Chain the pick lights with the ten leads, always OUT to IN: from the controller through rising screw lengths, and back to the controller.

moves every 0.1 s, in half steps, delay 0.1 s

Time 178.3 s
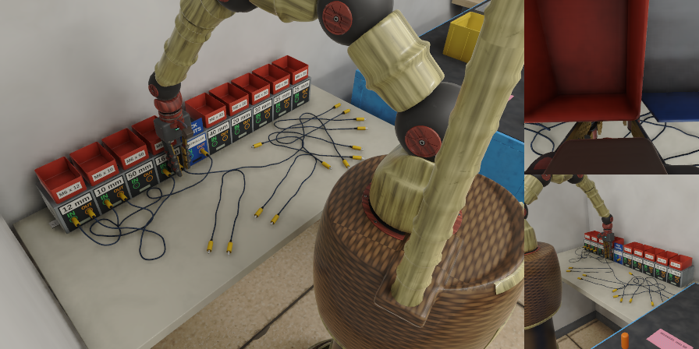C542 R439709488501600499574500568026e495561445

R512474495
R524454495500496500500
R546448505502484500500
R573466520500470500500
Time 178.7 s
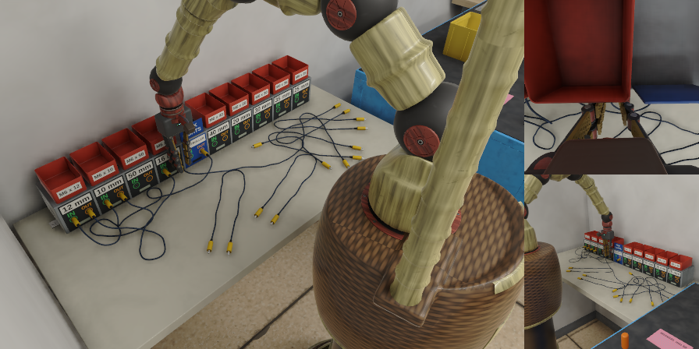C542 R442703488501600499572500569026e497557444

R599484542500456500500
R618498561500446500500
R626506569500442500500
R624506571500440500500
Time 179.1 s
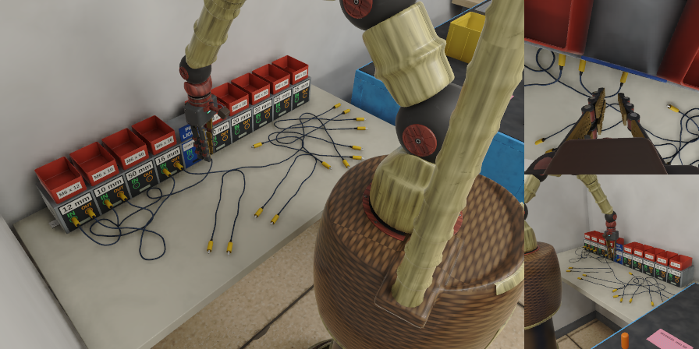C542 R463701497501600499546500589026e507550448

R619504577502438500500
R613504582502438500500
R605502584502442500500
R595504579502446498500
